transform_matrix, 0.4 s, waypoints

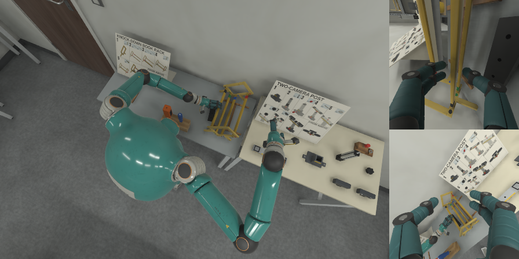R 417 -423 493, 81 14 -57, -30 -74 -60, 59, tips 0 -39 145, 12 37 146, -12 37 147. L 535 -83 83, 47 -76 -44, -12 44 -89, 30, tips 0 24 145, 12 -23 146, -12 -23 147. Base. Camera -37 -311 1295, 27 20 -94, 62 -79 1
right matrix: 0.508 -0.299 0.808 0.417 -0.654 -0.745 0.136 -0.423 0.561 -0.597 -0.574 0.493; gripper: 0.059; thumb: 0.000 -0.039 0.145; index: 0.012 0.037 0.146; middle: -0.012 0.037 0.147
left matrix: -0.873 -0.116 0.474 0.535 -0.473 0.443 -0.761 -0.083 -0.122 -0.889 -0.442 0.083; gripper: 0.030; thumb: 0.000 0.024 0.145; index: 0.012 -0.023 0.146; middle: -0.012 -0.023 0.147
base: 0.000 0.000 0.000

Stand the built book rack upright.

right matrix: 0.508 -0.299 0.808 0.417 -0.654 -0.745 0.136 -0.423 0.561 -0.597 -0.574 0.494; gripper: 0.060; thumb: 0.000 -0.038 0.145; index: 0.012 0.038 0.146
left matrix: -0.873 -0.116 0.474 0.523 -0.473 0.443 -0.761 -0.065 -0.122 -0.889 -0.442 0.093; gripper: 0.031; thumb: 0.000 0.025 0.145; index: 0.012 -0.024 0.146; middle: -0.012 -0.024 0.147
